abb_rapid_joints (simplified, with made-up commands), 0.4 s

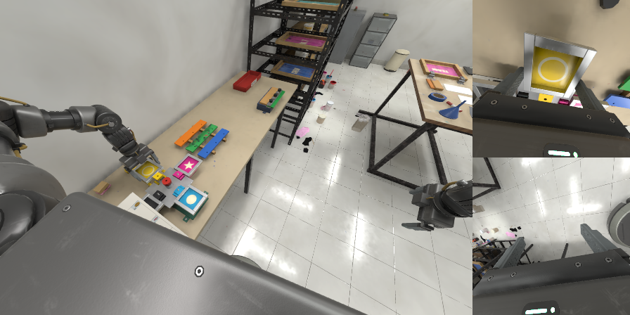R joints 103 63 -119 112 -65 -20 58, 505 -462 204, 31 -14 -94, -93 17 -33, 110. L joints 95 78 -126 95 -57 8 6, 368 557 107, -3 -17 -99, 98 -19 0, 99. Torso joints 888. Base. Head 20 52. Camera 121 26 727, 58 21 -78, 34 -94 0
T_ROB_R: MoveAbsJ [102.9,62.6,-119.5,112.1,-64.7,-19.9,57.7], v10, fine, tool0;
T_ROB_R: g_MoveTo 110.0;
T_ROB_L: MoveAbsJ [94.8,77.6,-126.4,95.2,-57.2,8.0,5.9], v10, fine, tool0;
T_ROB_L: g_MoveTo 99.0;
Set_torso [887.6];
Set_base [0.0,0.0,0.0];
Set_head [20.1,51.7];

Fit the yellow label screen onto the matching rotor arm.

T_ROB_L: MoveAbsJ [94.0,77.3,-126.5,94.8,-56.3,7.9,5.8], v10, fine, tool0;
T_ROB_L: g_MoveTo 89.2;
Set_head [19.9,51.7];
